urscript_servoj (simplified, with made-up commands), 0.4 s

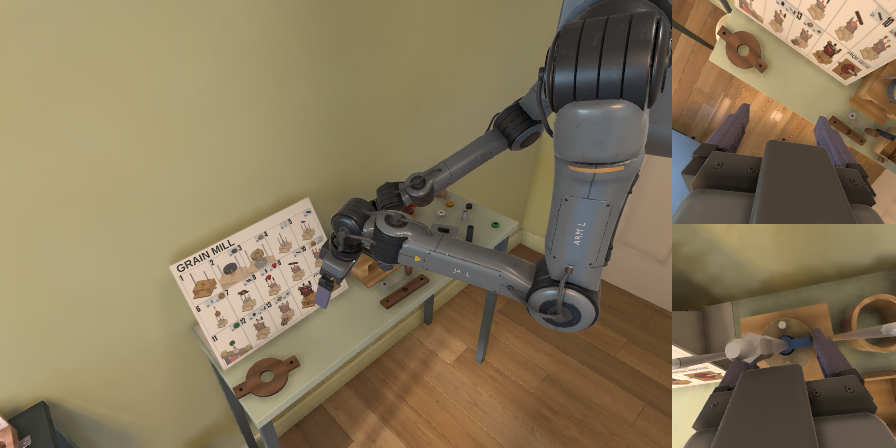R joints 26 6 -60 56 15 -56 64, 560 -78 120, 53 -18 -83, -31 -95 0, 79. L joints -10 -1 4 112 -2 -83 2, 435 270 250, 32 2 -95, 6 -100 0, 94. Torso joints 705. Base. Camera 24 796 908, 48 -65 -59, -84 -53 -9
right: servoj([0.4458, 0.0974, -1.0515, 0.9814, 0.2655, -0.9725, 1.1107])
right: rq_move(41)
left: servoj([-0.1804, -0.0149, 0.0713, 1.9463, -0.0374, -1.4420, 0.0286])
left: rq_move(1)
set_torso([0.705])
set_base([0.000, 0.000, 0.0000])

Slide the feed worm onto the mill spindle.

right: servoj([0.4441, 0.0990, -1.0523, 0.9856, 0.2664, -0.9742, 1.1104])
right: rq_move(23)
set_base([0.000, 0.000, -0.0002])
